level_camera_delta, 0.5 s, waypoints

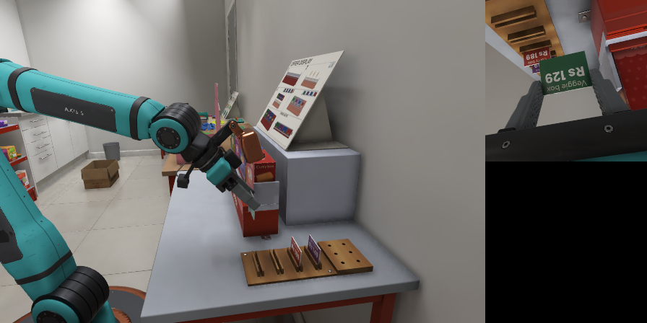R 14 258 564, 67 74 9, -14 1 99, 59. Camera 399, 0 29 96, 100 2 0

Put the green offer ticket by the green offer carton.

R425482692501500499494
